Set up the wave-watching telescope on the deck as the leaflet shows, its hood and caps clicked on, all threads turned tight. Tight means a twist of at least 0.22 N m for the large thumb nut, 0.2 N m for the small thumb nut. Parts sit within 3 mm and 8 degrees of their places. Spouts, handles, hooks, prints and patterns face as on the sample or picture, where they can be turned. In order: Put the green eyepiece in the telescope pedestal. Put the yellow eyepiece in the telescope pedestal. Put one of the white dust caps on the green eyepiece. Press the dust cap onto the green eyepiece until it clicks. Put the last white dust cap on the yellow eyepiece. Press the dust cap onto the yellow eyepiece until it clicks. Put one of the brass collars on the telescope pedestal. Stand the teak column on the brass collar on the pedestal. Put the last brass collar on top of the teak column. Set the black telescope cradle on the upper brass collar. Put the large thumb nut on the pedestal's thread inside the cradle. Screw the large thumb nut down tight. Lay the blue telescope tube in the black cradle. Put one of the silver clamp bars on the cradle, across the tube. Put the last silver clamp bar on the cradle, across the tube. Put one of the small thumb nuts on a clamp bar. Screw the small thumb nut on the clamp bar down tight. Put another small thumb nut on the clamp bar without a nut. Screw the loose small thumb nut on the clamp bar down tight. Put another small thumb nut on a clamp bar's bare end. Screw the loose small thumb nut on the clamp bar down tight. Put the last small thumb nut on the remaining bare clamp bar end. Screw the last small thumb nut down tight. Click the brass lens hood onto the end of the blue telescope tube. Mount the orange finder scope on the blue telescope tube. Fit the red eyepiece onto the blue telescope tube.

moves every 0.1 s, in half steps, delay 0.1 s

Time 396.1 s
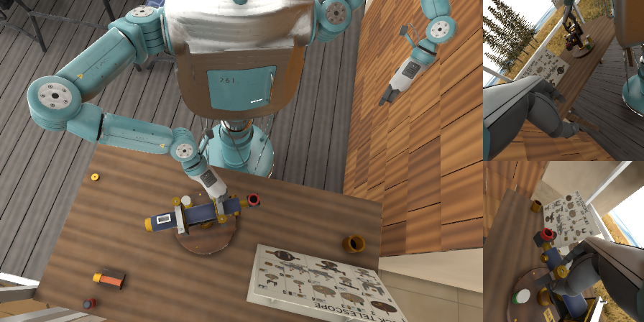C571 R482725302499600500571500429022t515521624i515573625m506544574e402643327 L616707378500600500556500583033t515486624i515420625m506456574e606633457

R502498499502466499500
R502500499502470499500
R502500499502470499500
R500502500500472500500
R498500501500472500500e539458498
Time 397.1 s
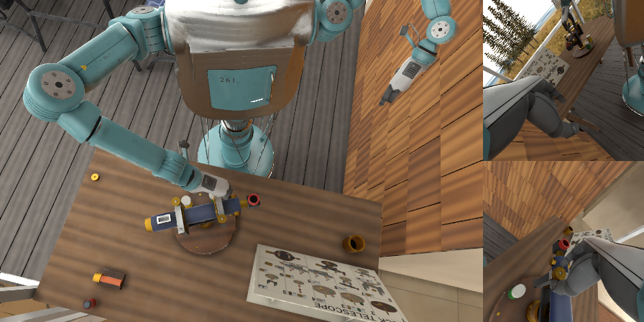C571 R483725302500600500597500477022t515521624i515573625m506544574e406633327 L616707378500600500556500583033t515486624i515420625m506456574e607633457

R500498500500476500500
R503500501500476500500
R500500500500476500500
R498500501500472500500
R500500500500448500500e509544487
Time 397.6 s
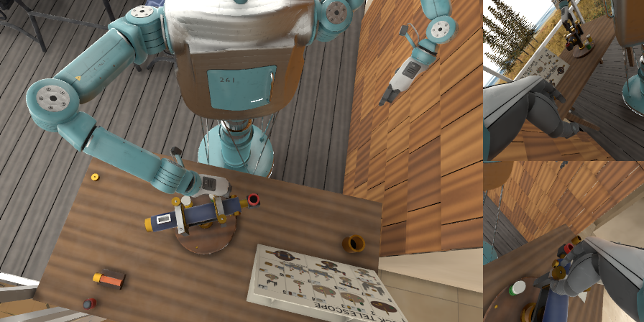C571 R483725302500600500600500496022t515521624i515573625m506544574e400645327 L616707378500600500556500583033t515486624i515420625m506456574e606633457

R500502500500420500500t500501500i500498500 Le500498500
R502502499500402500500t500507500i500492500
R502498499500398500500t500502500i500496500
R501502502500408500500t501506499i501494499m500500499
R500500500500428500500t500501500i500496500m500500501e562512477
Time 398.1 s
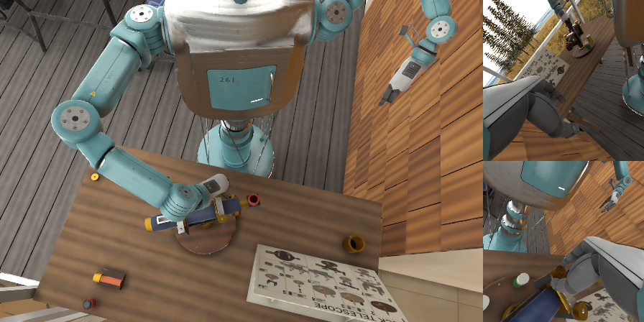C571 R483725302500600500580500560016t515525624i515568626m506544574e409656322 L616707378500600500556500583033t515486624i515420625m506456574e607633457

R498500501500474500500t500503500i500495500
R498500501499526503500t500497500i500499500m500500501
R498500501499572503500t501504499i501495498m500500499e444484521
R497502499498598501500t501511498i501489497m500500497
R499500498499606498500t501516496i502485495e429460536
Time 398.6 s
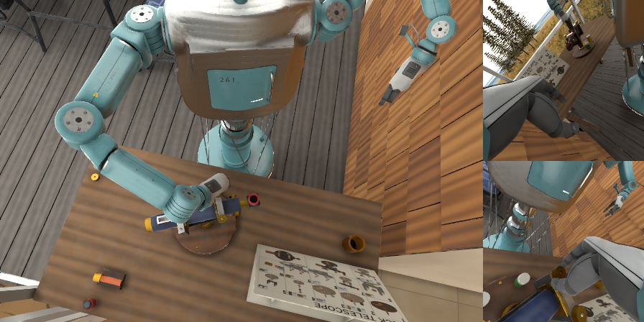C571 R483725302499600500581501558013t515526624i516565625m506544574e411657321 L616707378500600500556500583033t515486624i515420625m506456574e606633457

R499500498499604498500i502485495m500500497
R499500498499586498500t502514496i503484495m500500497
R499498498499558498500m500500497e495442513
R499498498500534500500i502484495m500500497
R500500500500526500500m500500497
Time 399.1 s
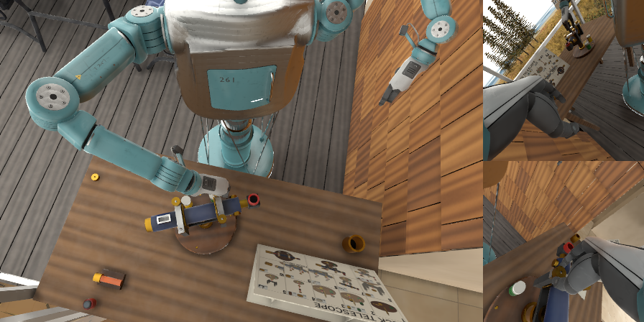C571 R483725302500600500599500490010t515528624i517564625m507544569e401644327 L616707378500600500556500583033t515486624i515420625m506456574e606633457

R500500500500524500500
R500500500500524500500m500500497e535446500
R498500501500524500500
R498498501500524500500m500500497e532454503
R499500503502522499500e495500502
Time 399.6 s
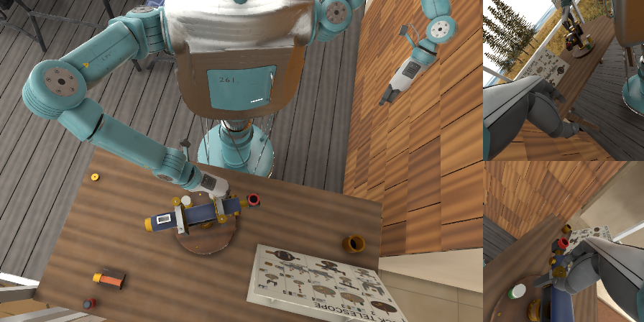C571 R483725302500600499595500469011t515529624i516564625m507544565e409631328 L616707378500600500556500583033t515486624i515420625m506456574e606633457

R498500501502526499500
R499500503503546501500m500501499
R498500501501572502500
R497500499498594501500
R497500499497608499500
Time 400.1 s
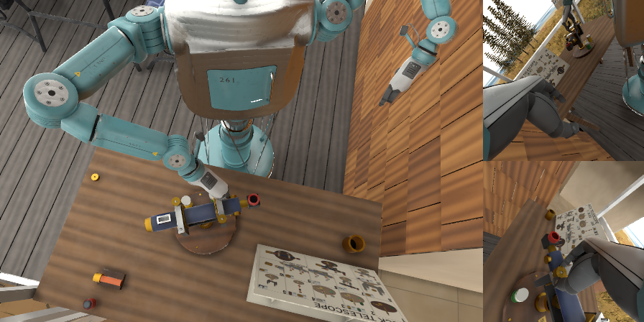C571 R483725302499600501575501433011t514529623i515564625m507545563e401641328 L616707378500600500556500583033t515486624i515420625m506456574e607633457

R497498499497614499500e556534464
R498498501500616500500
R500500500500616500500e600520459
R500500500500616500500e608514467
R498498501499616503500
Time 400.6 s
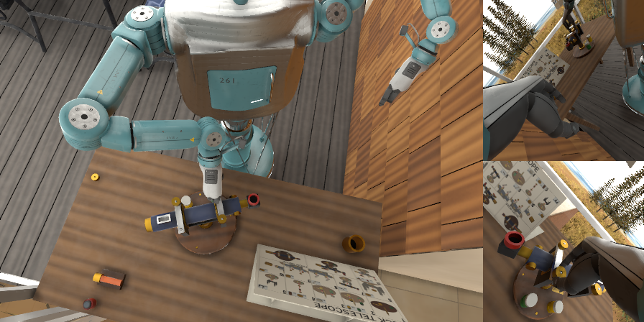C571 R483725302501600500484500401011t515528624i515564625m507545563e415651320 L616707378500600500556500583033t515486624i515420625m506456574e606633457

R499500503501616502500e596512483
R501500502501608502500t501509498i501491497e584496491
R501498502500588500500t500501500i500498500
R501498502500562500500t500499500i500501500e537504499
R499500503500532500500t500498500i500501500
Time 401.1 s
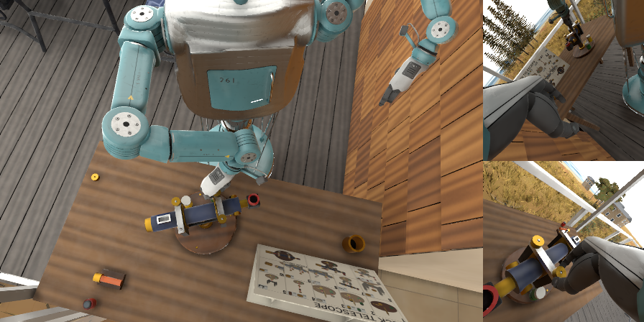C571 R483725302500600500415500447012t515528624i515565625m507545563e437653316 L616707378500600500556500583033t515486624i515420625m506456574e606633457

Rt500498500i500501500
R500500500t500497500i500502500
Rt500495500i500506500m500499503
Ri500506500m500499507
Ri500504500m500498507
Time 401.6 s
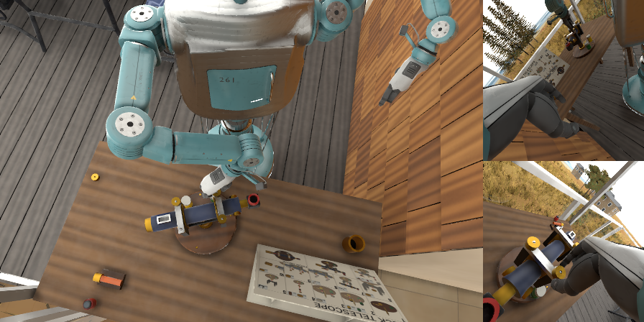C571 R483725302500600500409500459017t515524624i515569625m507544564e439653316 L616707378500600500556500583033t515486624i515420625m506456574e606633457

Rm500500506
R500500500500488500500m499500505
R500500500500472500500
R500502500500442500500t501499501
R500502500500416500500
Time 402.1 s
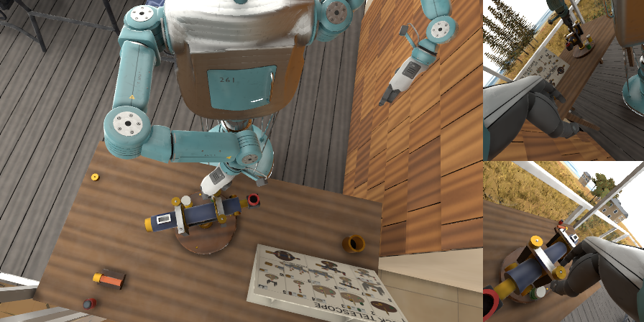C571 R483725302500600500415500447022t514521624i515573625m506543573e438653316 L616707378500600500556500583033t515486624i515420625m506456574e606633457

R500500500500400500500e442468508
R498498501500396500500
R498498501500396500500e420468518
R500500500500396500500
R500500500500396500500e411482531
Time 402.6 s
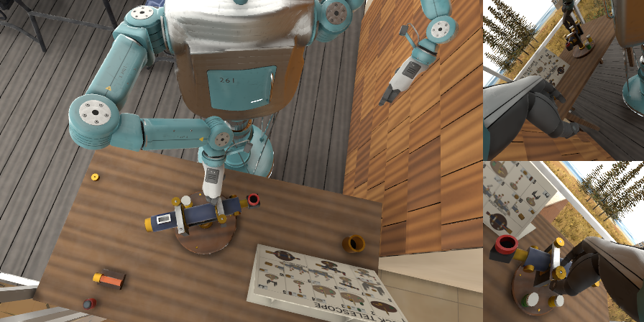C571 R483725302500600500488500401023t515520625i515573625m506543574e422646318 L616707378500600500556500583033t515486624i515420625m506456574e606633457

R500500500500394500500
R498500501502394499500
R498502501502398499500e440490533
R499500498499420498500
R501498497499450498500
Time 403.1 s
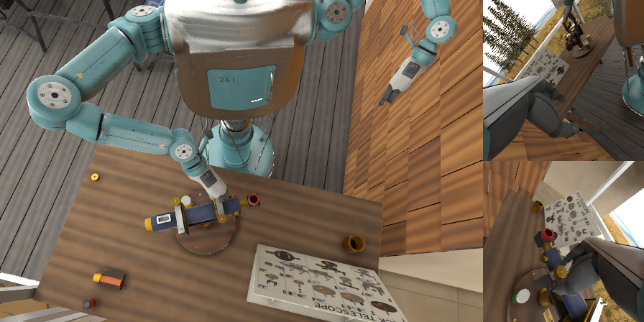C571 R482725302499600500571500430023t515520625i515573625m506543574e403642327 L616707378500600500556500583033t515486624i515420625m506456574e607633457

R501498497500468500500
R502500499502472499500
R502500499502472499500
R500500500500472500500
R498500501501472502500e543452498
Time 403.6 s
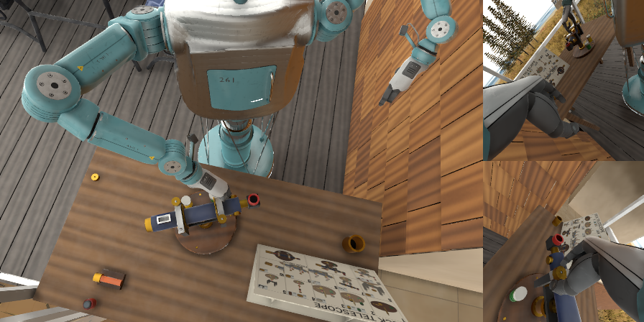C571 R483725302500600500589500455023t515520625i515573625m506543574e404635328 L616707378500600500556500583033t515486624i515420625m506456574e606633457

R499500498501474502500e534468498
R501500497500474500500e504498498
R502500499499474498500
R501500502500476500500
R498500501500476500500
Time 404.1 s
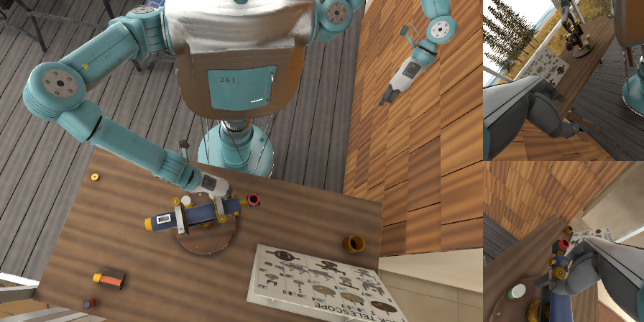C571 R483725302500600500597500476023t515520625i515573625m506543574e407632327 L616707378500600500556500583033t515486624i515420625m506456574e606633457

R498500501500476500500
R500500500500476500500
R500500500500476500500
R500500500500474500500
R500502500500454500500
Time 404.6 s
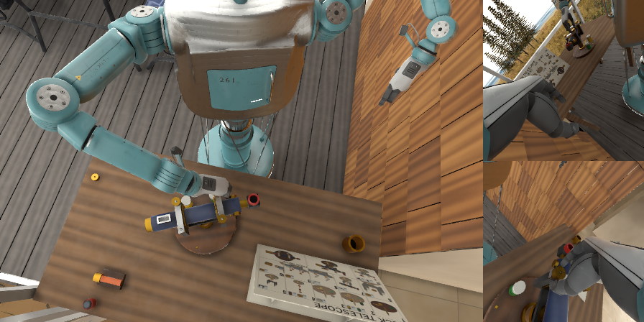C571 R483725302500600500600500497023t515520625i515573625m506543574e401644327 L616707378500600500556500583033t515486624i515420625m506456574e606633457

R500502500500426500500t500502500e520550482
R500502500500406500500t500506500i500494500
R502500499500396500500i500490500
R500500500500404500500t500506500i500495500e571524468
R500498500500422500500t500505500i500494500
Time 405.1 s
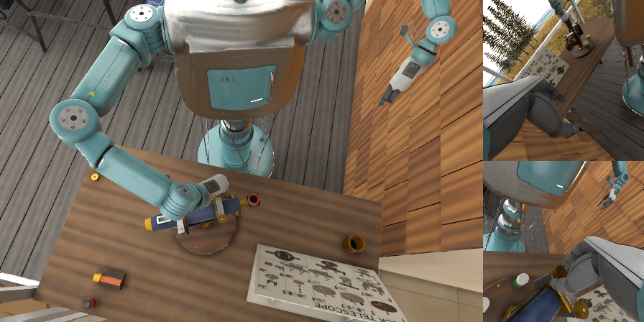C571 R483725302500600500577500564014t515525625i515567626m506543574e408656322 L616707378500600500556500583033t515486624i515420625m506456574e607633457

R498500501498464501500t500501499i500498499
R500500500498516501500t500506498i501491498m500500499
R498500501501564502500t500513496i502486495m501500497e451488518
R497500499500594500500t501517495i502483495
R497500499500606500500m500500497e427460537
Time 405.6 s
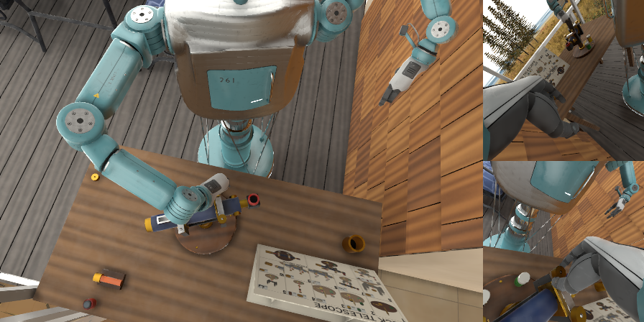C571 R483725302500600500579500561011t514528624i516564625m506543572e411657321 L616707378500600500556500583033t515486624i515420625m506456574e606633457

R497500499500604500500t503516496m500500497
R500500500500592500500t503515496m500500497
R500498500499564498500m500500497
R500498500499538498500m500500497e503454507
R500500500499526498500
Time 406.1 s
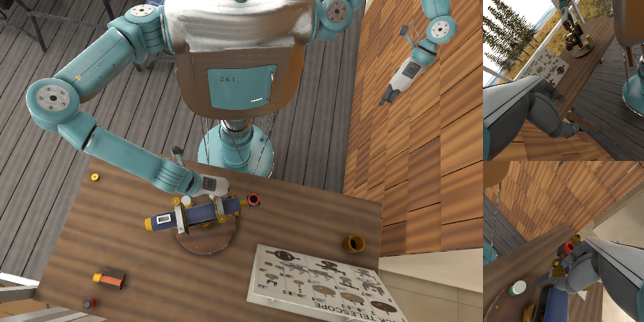C571 R483725302500600500600500491010t515529624i515564625m507543567e401645327 L616707378500600500556500583033t515486624i515420625m506456574e607632457

R500500500500524500500m500500497
R501500502500524500500e535442500
R501500502500524500500
R498500501501524502500m500501499e540446502
R499500503503524501500
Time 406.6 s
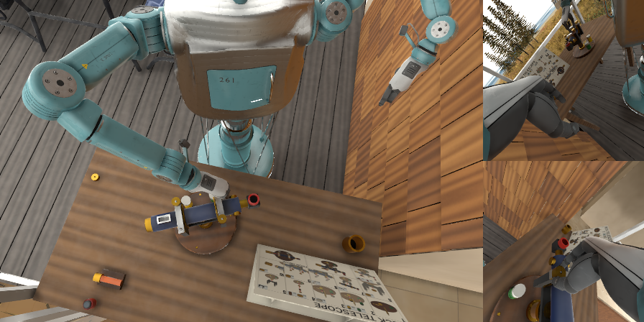C571 R483725302500600499595500470010t515529624i515564625m507543564e408632328 L616707378500600500556500583033t515486624i515420625m506456574e606633457

R499500503502524499500
R500502504500540500500
R499500503501568502500
R498500501500590500500
R499500498497604499500
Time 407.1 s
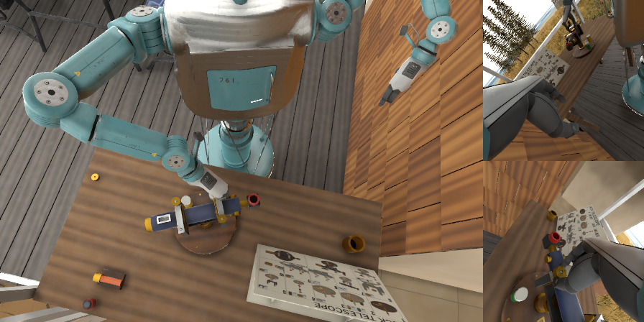C571 R483725302499600501577501436010t514529624i515565625m507544563e401641328 L616707378500600500556500583033t515486624i515420625m506456574e606633457

R500498500497614499500e554540465
R500498500500618500500
R500500500500618500500e598522458
R500500500500618500500e607516465
R500498500499618503500e601514472
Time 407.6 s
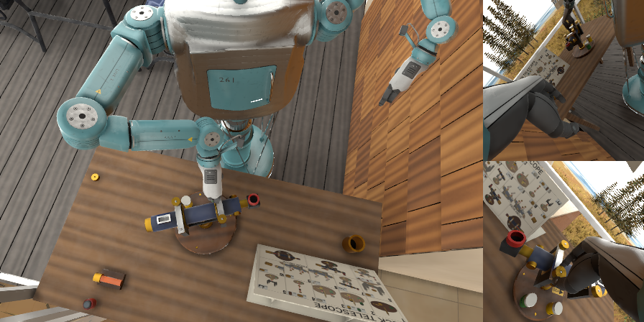C571 R483725302501600500488500401011t515529624i515564625m507544563e414651320 L616707378500600500556500583033t515486624i515420625m506456574e606633457

R500498500501616502500e595516482
R501500502501612502500t502511497i502488496m500501499e587500489
R501498502501594502500t501503499i501497499m500501500
R501498502501570502500t500499500i500501500m500499500e543506498
R501498502503538501500t501499500i500501500m500499501
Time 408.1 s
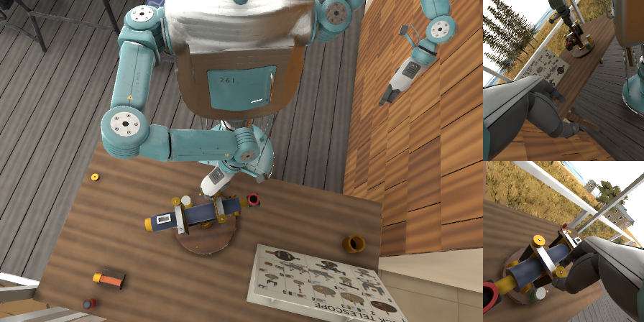C571 R483725302500600499414500449012t514528624i515565625m507545563e436653316 L616707378500600500556500583033t515486624i515420625m506456574e606633457

Rt501498500i500501500
R499500503t501498500i500502500
R498500501500502500500t500494500i500506500m500500502
Rt500495500i500506499m500499506
R500500500500500500500i500504500m500500506
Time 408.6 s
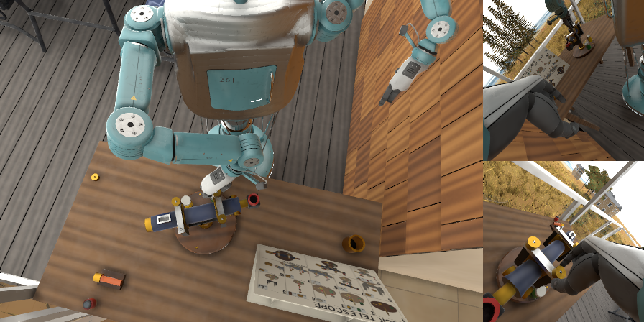C571 R483725302500600500409500459019t515523624i515571626m507544565e439654316 L616707378500600500556500583033t515486624i515420625m506456574e606633457

Rm500500506
R500500500500490500500m499500505
R500500500500476500500
R500502500500450500500
R500502500500420500500e458474504
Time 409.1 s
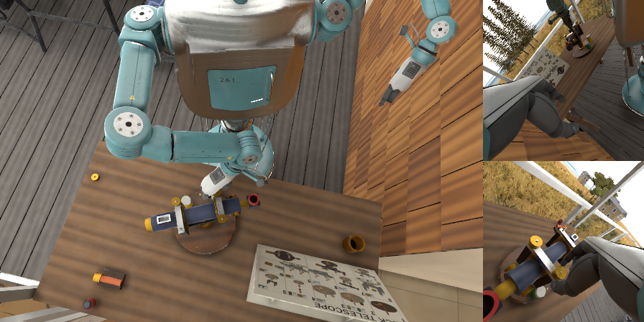C571 R483725302500600500414500449022t515521624i515573626m506543573e438653316 L616707378500600500556500583033t515486624i515420625m506456574e606633457

R498500501500402500500m500501501
R498498501500396500500e431464513
R500500500500396500500
R500500500500396500500
R498502501500396500500e413482530
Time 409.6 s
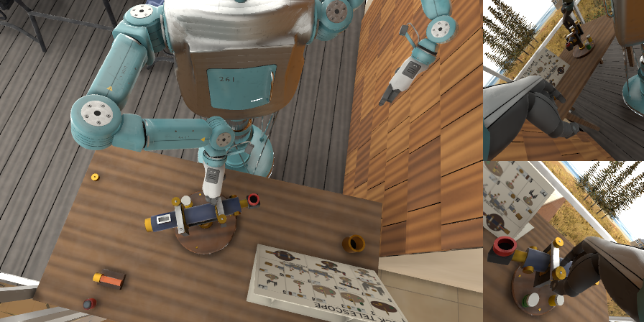C571 R483725302500600500475500403023t515521624i515573626m506544574e423646318 L616707378500600500556500583033t515486624i515420625m506456574e607632457

R498500501500396500500
R500500500502396499500
R500500500502396499500e437488535
R499500498502414499500i500499500
R501498497499442498500
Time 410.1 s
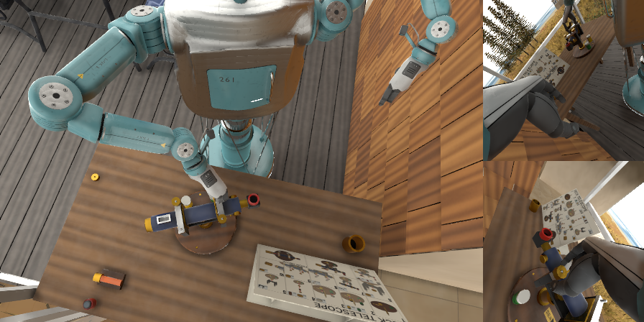C571 R483726302499600500569500428023t515521624i515573626m506544574e403642326 L616707378500600500556500583033t515486624i515420625m506456574e607633457

R501498497500464500500
R500500500500470500500
R500500500500472500500
R500500500502472499500
R500500500503472501500e540456497
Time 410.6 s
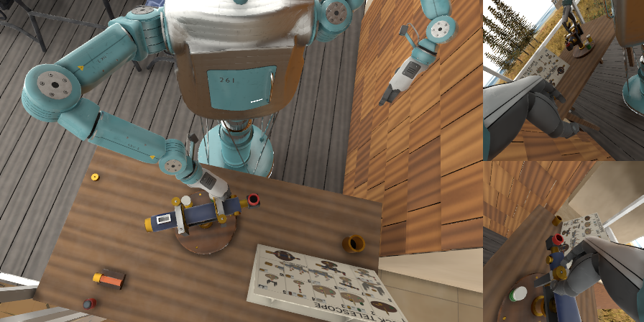C571 R483725302500600500588500452022t515521624i515573626m506544574e404635328 L616707378500600500556500583033t515486624i515420625m506456574e606633457

R498500496500472500500e525476497
R499500498498474501500e501506497
R502500499498476501500e471540498
R501500502500476500500
R499500503502476499500
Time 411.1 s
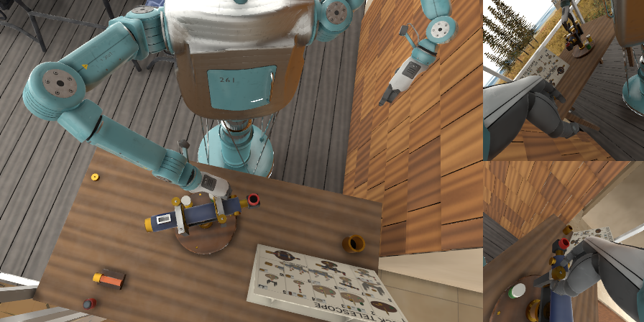C571 R483725302500600500597500476022t515521624i515573626m506544574e407632327 L616707378500600500556500583033t515486624i515420625m506456574e606633457

R498500501500476500500
R500500500500476500500e476554500
R500500500500476500500
R499502498500476500500
R500502500500456500500e499552494
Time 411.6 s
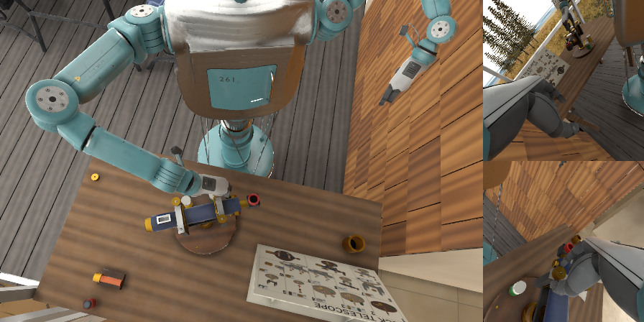C571 R483725302500600500600500495022t515521624i515573626m506544574e400646328 L616707378500600500556500583033t515486624i515420625m506456574e607633457

R500500500500426500500i500498500
R500500500500402500500t501505501i500494500
R502500499500394500500t501510501
R503500501500404500500t501506500i500494500e575518466
R501500502500422500500t500506500i500494500
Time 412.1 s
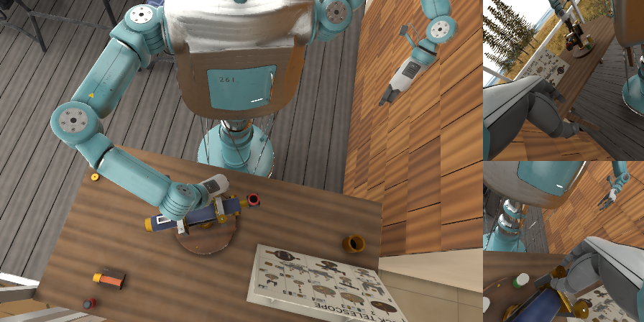C571 R483725302500600500577500564014t515527625i515568626m506544574e407659322 L616707378500600500556500583033t515486624i515420625m506456574e607633457

R500500500500464500500t500503499i500496499
R500500500498516501500t500510497i501491497m500500498
R498500501499564503500t500516495i502486495m500500497e449486518
R498500501499594503500t500518494i502485495m500500497
R500500500500604500500t501512497i501491497m500500497e428470535
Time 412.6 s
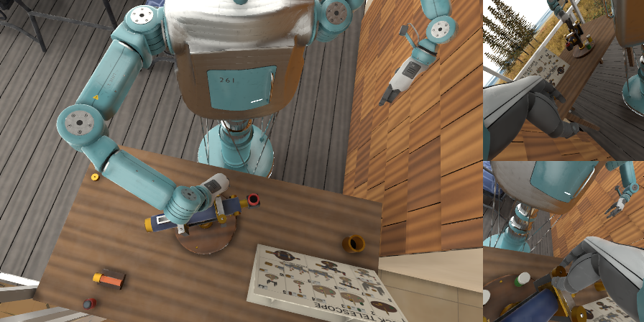C571 R483725302499600500580501560011t515528624i516564625m506544572e411659321 L616707378500600500556500583033t515486624i515420625m506456574e606633457

R499500498499600498500t503513497i502489497m500500497
R499498498499592498500t503514496i502487496m500500497e467442524
R500498500499574498500t503516495i502485495m500500497e491430515
R500498500499558498500m500500497
R500498500502550499500m500500497
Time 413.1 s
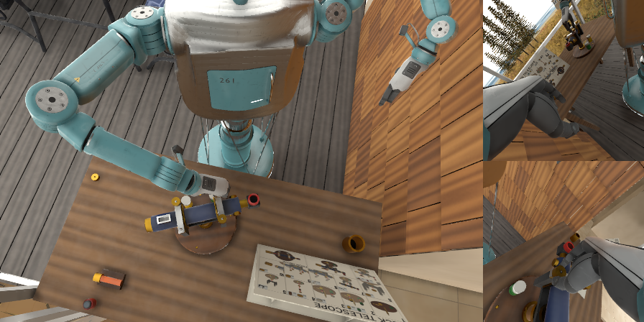C571 R482725302500600499599500487010t515529624i516565625m506544568e399647328 L616707378500600500556500583033t515486624i515420625m506456574e606633457

R501500502502548499500t503510497i501490497m500500497e510468502
R501500502502552499500t502506499i500494499m500500497
R501500502500562500500m500501498
R500500500500572500500t503509498i501491498
R499500498500580500500t503511497i502488497
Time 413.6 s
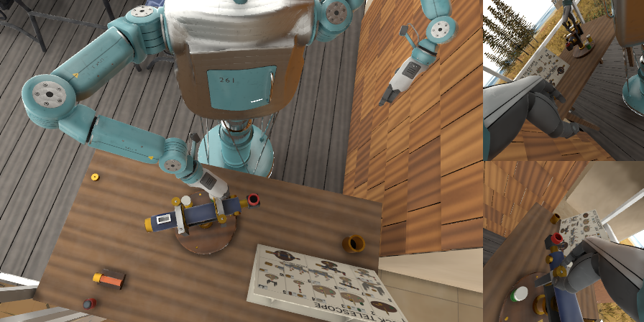C571 R483725302500600500582500443011t515529624i515566625m506545563e399643328 L616707378500600500556500583033t515486624i515420625m506456574e606633457

R499500498500596500500t503512496i502486496e533540476
R499500498498610501500t503514496i502485495
R500498500498616501500t503515496i502484495e588528456
R500498500500618500500
R500498500500618500500e604526464
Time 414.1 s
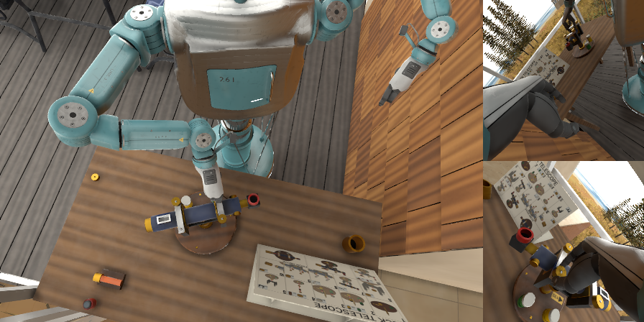C571 R483725302501600500507500400011t516529624i515565625m506545563e409653322 L616707378500600500556500583033t515486624i515420625m506456574e607633457

R500500500501618502500e606516472
R500500500502616504500e607486480
R501498502502610504500t502511497i502490497e596466490
R501498502499592503500t500502500i500498500
R501498502501568502500t500499500i500501500e541500499
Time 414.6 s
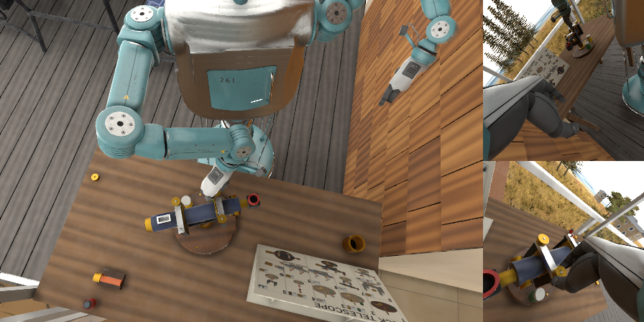C571 R483725302501600500420500439011t515529624i515565625m506545563e434653316 L616707378500600500556500583033t515486624i515420625m506456574e606633457

R498498501503536501500t501498500i500501500
Rt501498500i500501500
R499500503501502502500t501498500i500502500
Rt500494500i500506500m500499503
R500500500500500500500m500499506
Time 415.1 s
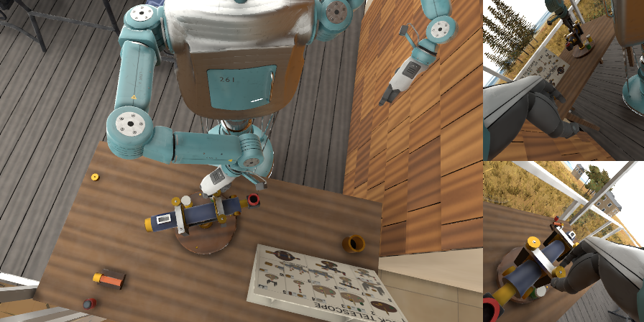C571 R483725302500600500409500459016t516526624i515568625m506545563e439653316 L616707378500600500556500583033t515486624i515420625m506456574e607633457

Rm500498507
Rm500499507
R501502502500490500500m500500505
R501502502500474500500m500500502
R500500500500446500500m500501502
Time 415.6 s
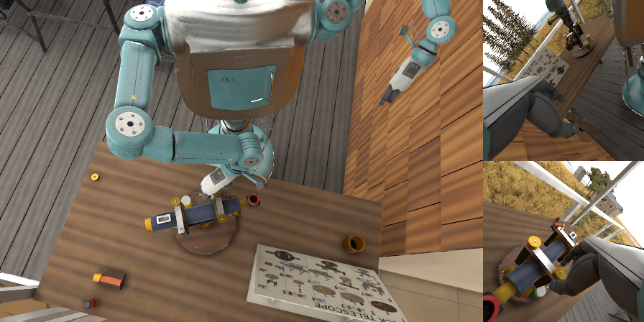C571 R483725302500600500411500455022t515521624i515573625m506543573e439653316 L616707378500600500556500583033t515486624i515420625m506456574e607633457

R499500498500418500500
R500500500500400500500e440468507
R498500501500396500500
R500500500500396500500e420472518
R500498500500396500500
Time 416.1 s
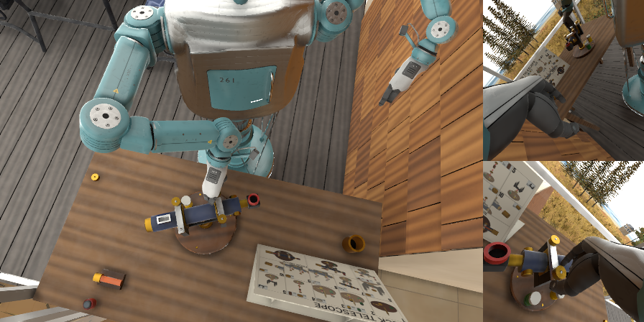C571 R483725302500600500468500405023t515520624i515573625m506544574e427648317 L616707378500600500556500583033t515486624i515420625m506456574e606633457

R500500500500396500500e413480530
R498500501502396499500
R498500501502396499500e419494539
R500500500502396499500
R501500497500416500500
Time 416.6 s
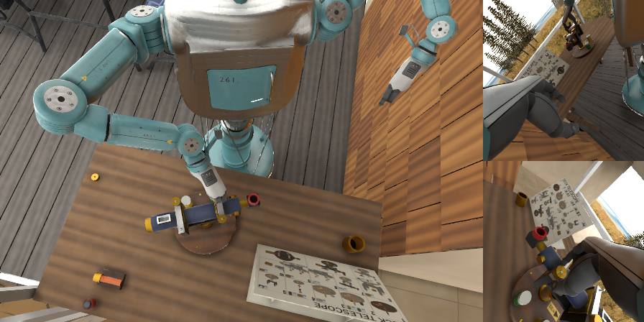C571 R483726302499600500557500418023t515520624i515573625m506544574e405643325 L616707378500600500556500583033t515486624i515420625m506456574e607633457

R501498497499446498500
R502500499499466498500
R500500500502472499500
R499500498502472499500
R500500500500472500500
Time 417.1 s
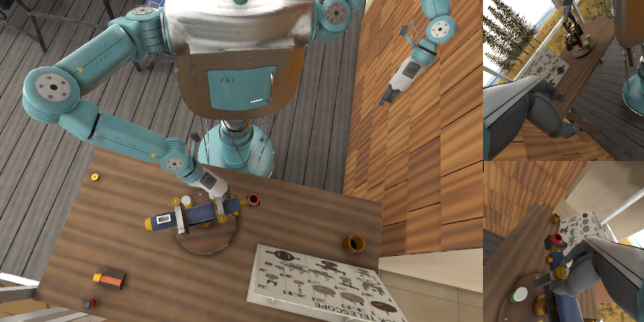C571 R483725302500600500585500448023t515520624i515573625m506544574e403637328 L616707378500600500556500583033t515486624i515420625m506456574e606633457

R501502502501472502500e540456497
R499500498501474502500e530472498
R500498496498476501500e504500498
R500500500499476498500e471538498
R501502502500474500500
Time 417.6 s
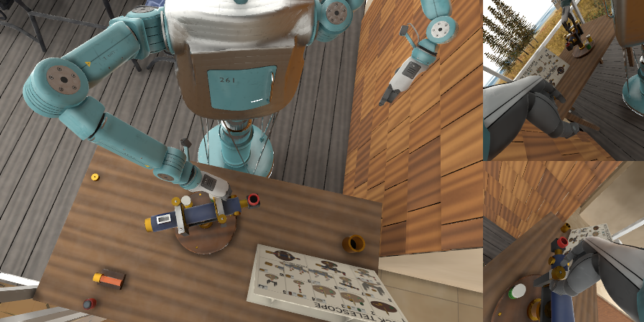C571 R483725302500600500595500469023t515520624i515573625m506544574e410629328 L616707378500600500556500583033t515486624i515420625m506456574e606633457

R499502503500474500500
R500500500500476500500e465564500
R500500500500476500500
R498500501500476500500e483548501
R498502501500476500500
